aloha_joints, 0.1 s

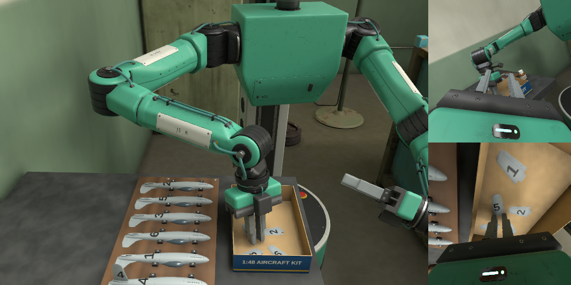R joints 87 46 -93 98 80 -75 35, 647 -229 16, 20 7 -98, -32 95 0, 11. L joints 68 4 -56 38 -29 102 -125, 660 -51 153, -61 -77 17, -68 41 -60, 39. Torso joints 491. Camera 1199 -401 589, -85 13 -51, 15 99 0
[1.185, 0.070, -0.971, 0.656, -0.505, 1.775, -2.189, 0.36, 1.521, 0.801, -1.629, 1.719, 1.397, -1.307, 0.617, 0.10, 0.491]

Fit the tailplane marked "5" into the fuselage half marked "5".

[1.186, 0.071, -0.971, 0.657, -0.505, 1.774, -2.189, 0.36, 1.522, 0.803, -1.628, 1.723, 1.397, -1.310, 0.627, 0.08, 0.491]
